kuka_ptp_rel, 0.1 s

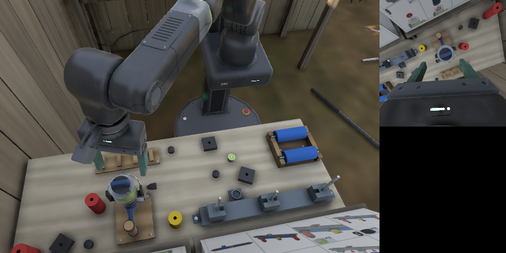R joints 33 49 40 3 80 163, 616 -424 246, 18 -5 -98, -28 -96 0, 84. Torso joints 469. Camera 868 -321 750, -55 9 -83, 14 99 1

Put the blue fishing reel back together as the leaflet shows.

PTP_REL {A1 0.17, A2 -2.88, A3 4.38, A4 0.86, A5 -4.70, A6 -0.70}
GRIP(101.5)
